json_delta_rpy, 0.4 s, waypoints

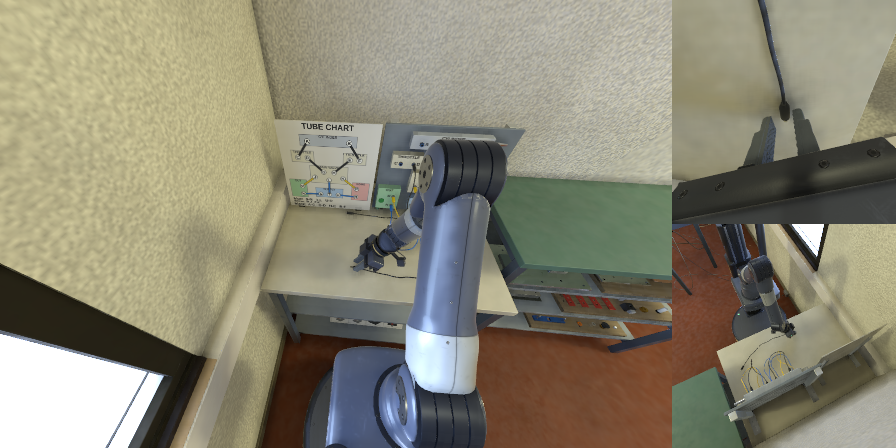R 448 132 786, -1 50 -87, -100 -1 1, 24. Camera 19 162 1486, 66 7 -75, 11 -99 0

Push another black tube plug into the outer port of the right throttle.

{"arm": {"position": {"x": -23.6, "y": -73.9, "z": 81.8}, "rotation": {"roll": -9.3, "pitch": -0.1, "yaw": -25.9}}}
